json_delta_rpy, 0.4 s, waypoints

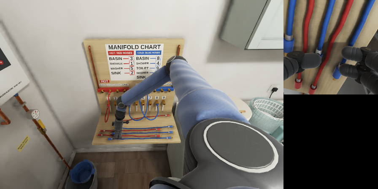R 731 -438 35, 18 15 -97, -83 55 -7, 29, tips 0 -26 159, 15 25 160, -15 25 160. Base. Head -48 37. Camera 115 -74 967, 53 -59 -60, -74 -67 0

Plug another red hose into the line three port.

{"arm": {"position": {"x": 64.5, "y": -67.2, "z": -0.9}, "rotation": {"roll": -0.7, "pitch": 0.3, "yaw": 0.8}, "thumb": {"thumb_x": 0.0, "thumb_y": 0.1, "thumb_z": -0.1}, "index": {"index_x": 0.0, "index_y": 0.4, "index_z": 0.3}, "middle": {"middle_x": 0.0, "middle_y": -0.2, "middle_z": -0.1}}}
